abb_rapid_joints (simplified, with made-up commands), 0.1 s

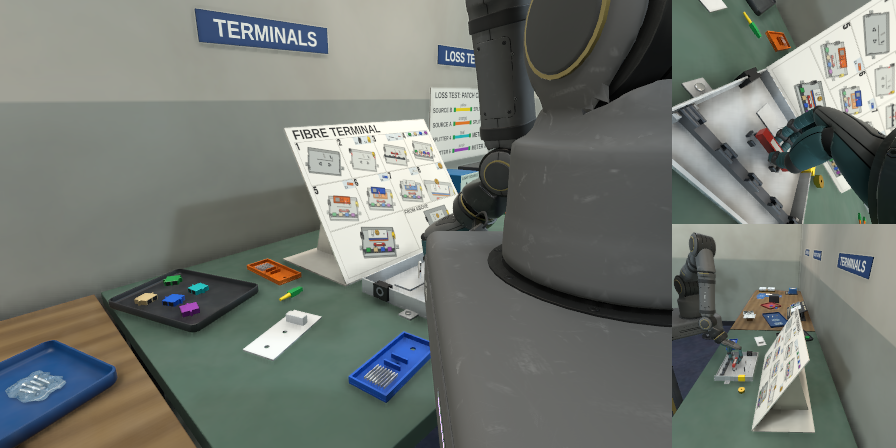R joints 72 40 -16 136 -46 -42 -2, 131 -342 35, -11 -18 -98, 80 -60 2, 6, tips 13 28 104, 20 47 105, 5 47 105. Torso joints 578. Base. Camera 195 273 292, 18 -95 -27, -98 -17 -5
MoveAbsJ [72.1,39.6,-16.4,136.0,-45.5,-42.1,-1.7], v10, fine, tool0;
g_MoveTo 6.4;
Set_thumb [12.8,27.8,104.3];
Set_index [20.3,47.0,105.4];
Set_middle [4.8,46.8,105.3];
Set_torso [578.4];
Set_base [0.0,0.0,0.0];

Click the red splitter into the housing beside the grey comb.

MoveAbsJ [72.0,41.0,-16.4,135.3,-44.7,-42.7,-2.4], v60, fine, tool0;
g_MoveTo 0.0;
Set_thumb [13.2,42.2,99.3];
Set_index [18.9,40.4,103.1];
Set_middle [4.4,38.3,101.2];
Set_base [0.0,-0.1,0.0];
